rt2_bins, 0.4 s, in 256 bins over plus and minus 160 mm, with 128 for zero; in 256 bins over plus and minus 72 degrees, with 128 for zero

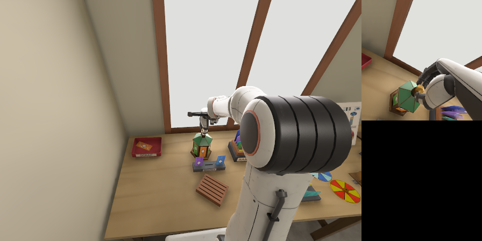R 647 -64 208, 0 1 -100, 99 -17 0, 20, tips 22 45 176, 34 87 177, 9 86 178, -14 60 80, -31 60 72. Base. Camera 26 146 819, 76 -9 -64, -12 -99 0

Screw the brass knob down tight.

0 128 128 127 128 128 103 245 128 128 128 128 128 128 128 128 128 128 129 127 128 128 128 128 128 128
